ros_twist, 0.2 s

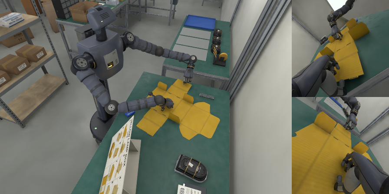R 558 95 798, 2 6 -100, 16 99 6, 17, tips 16 24 105, 17 70 108, 6 43 74, -10 41 66, -21 39 59. L 541 433 814, 6 -20 -98, -27 94 -21, 21, tips 15 -21 107, 17 -70 107, 6 -44 74, -10 -40 66, -21 -39 60. Base. Camera 911 -683 1797, -40 56 -72, 80 60 2

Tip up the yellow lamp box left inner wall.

right_twist: {linear: {x: 0.000, y: 0.000, z: 0.000}, angular: {x: 0.00, y: 0.00, z: 0.00}}
right_gripper: {position: 0.020}
right_thumb: {thumb_x: 0.005, thumb_y: -0.007, thumb_z: 0.008}
right_index: {index_x: 0.000, index_y: 0.000, index_z: 0.000}
right_middle: {middle_x: 0.000, middle_y: 0.000, middle_z: 0.000}
right_ring: {ring_x: 0.000, ring_y: 0.000, ring_z: 0.000}
right_little: {little_x: 0.000, little_y: 0.000, little_z: 0.000}
left_twist: {linear: {x: 0.005, y: -0.017, z: 0.058}, angular: {x: -0.20, y: -0.07, z: 0.01}}
left_gripper: {position: 0.005}
left_thumb: {thumb_x: 0.002, thumb_y: -0.006, thumb_z: -0.003}
left_index: {index_x: 0.000, index_y: 0.000, index_z: 0.000}
left_middle: {middle_x: 0.000, middle_y: 0.000, middle_z: 0.000}
left_ring: {ring_x: 0.000, ring_y: 0.000, ring_z: 0.000}
left_little: {little_x: 0.000, little_y: 0.000, little_z: 0.000}
cmd_vel: {linear: {x: 0.000, y: 0.000}, angular: {z: 0.00}}
